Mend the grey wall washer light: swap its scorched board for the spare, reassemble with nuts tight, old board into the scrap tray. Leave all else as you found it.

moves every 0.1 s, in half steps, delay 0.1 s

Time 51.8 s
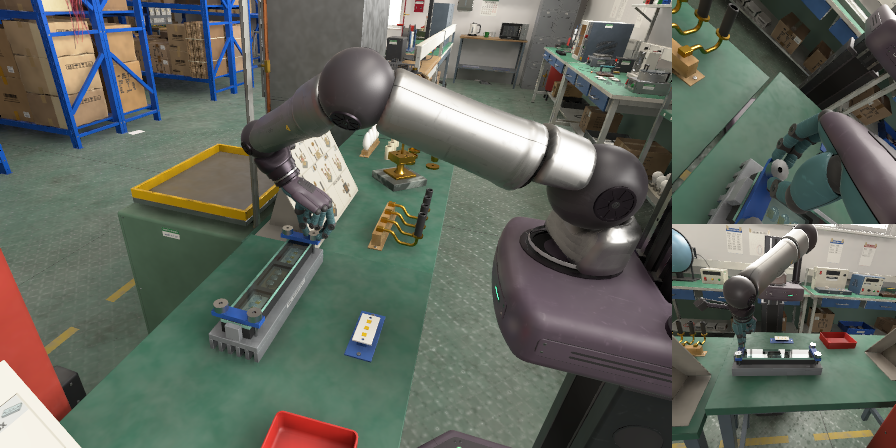C529 R492613445500600499599500485017t516530624i524562625m506562625r490542556l478542551e508523380

R504498500502386499500e506558350
R504498500502384499500e519534366
R504498500503380501500
R503498501501374502500e537474406
R503498501501370502500
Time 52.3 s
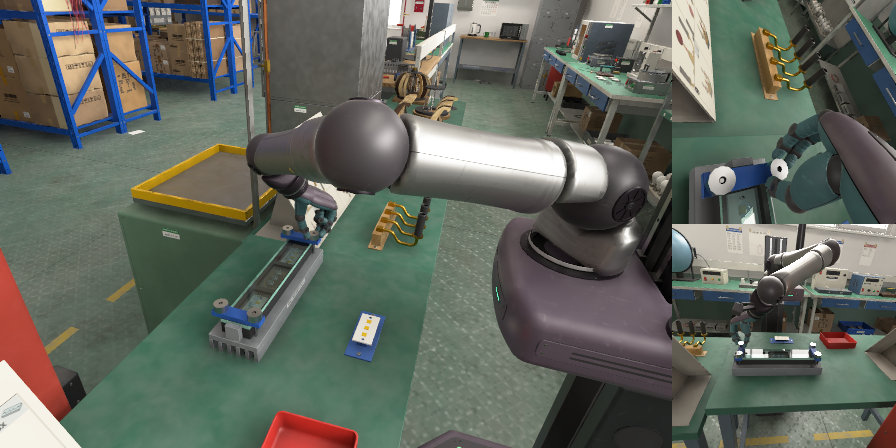C529 R492613445500600499577500564017t517531624i524563625m506562625r490542556l478542551e510531351

R503498501503368501500
R505500502503374501500
R504498500504408503500
R503498501504450503500
R503498501
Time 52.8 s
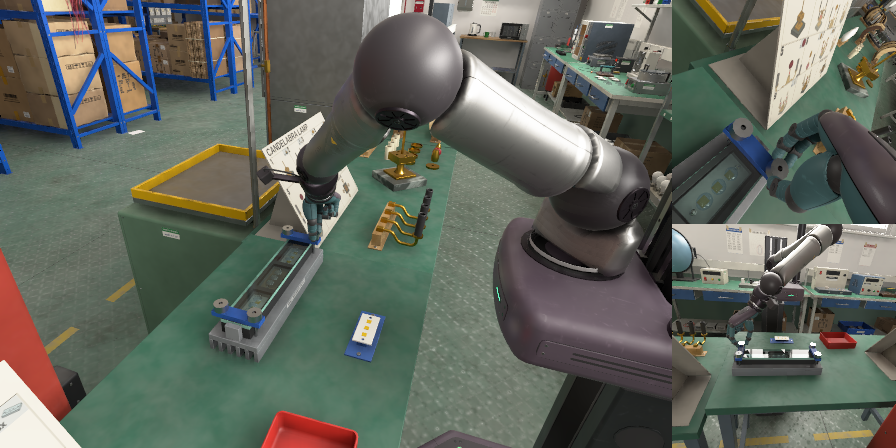C529 R493613445501600499497501600017t516531624i524563625m506562625r490542556l478542551e518509350

hold
hold
hold
Rt498516495i499494498r500501499
hold
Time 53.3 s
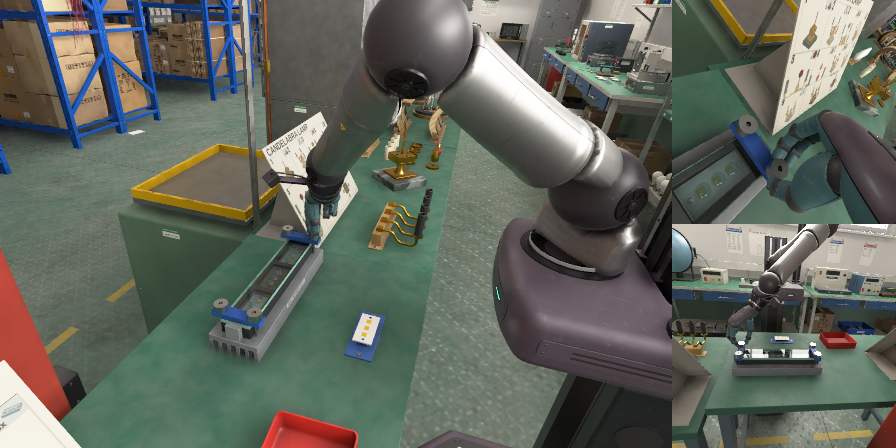C529 R493613445501600500489500599017t516531624i524563625m506562625r490542556l478542551e520505352

hold
R504498503
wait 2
Rt500509497i499497499m500496498
R504496503t500501500i500499500m500499500
Rt500498500i500502500m500502500
R504496503500508500500t500496500i500504500m500504500
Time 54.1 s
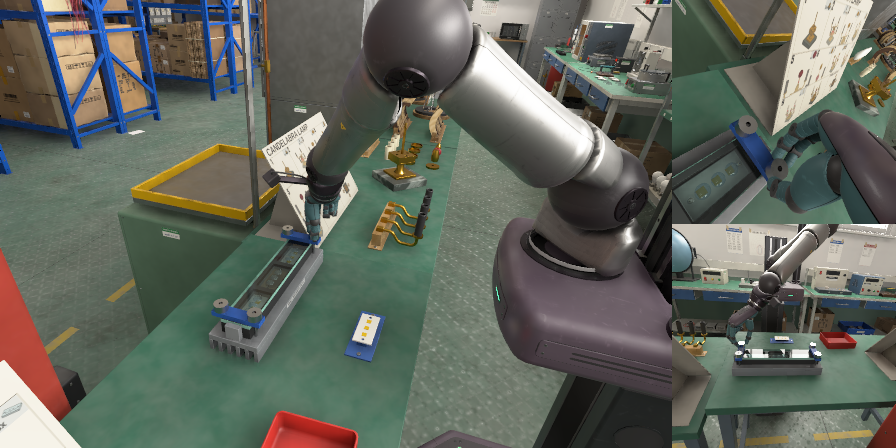C529 R493613445500600500489500599019t516530624i524564625m506563626r490543556l478542551e520505353

R504498503500542500500t499491500i500510500m500510500r500499502l500499501
R501498502500582500500t499490500m500509500r500498504l500499504
R499498498500612500500t499493500i500505500l500499503
R499496498500628500500t500498500r500499506l501498505
R502498499500634500500l500500503
